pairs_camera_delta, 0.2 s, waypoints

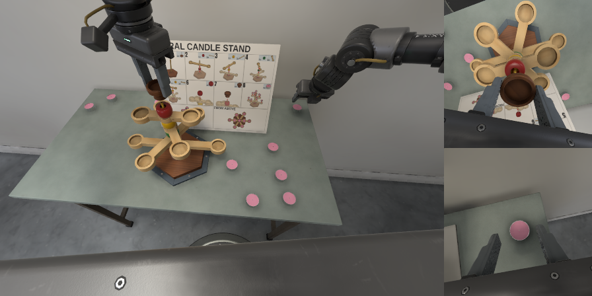R 325 -195 692, 4 8 100, 100 7 -4, 55. L -149 -142 394, 0 57 83, -82 -47 32, 49. Base. Head -4 55. Camera 1269, 0 -57 -82

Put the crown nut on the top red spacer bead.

R: position x=+0 y=+0 z=+0 rotation rx=-0.2 ry=+0.0 rz=-0.1 | L: position x=+2 y=+20 z=+9 rotation rx=-0.3 ry=+0.1 rz=-0.1 grip=-10 | base forward=+0 left=+0 turn_left=+0.0 | head pan=+0.2 tilt=-0.1
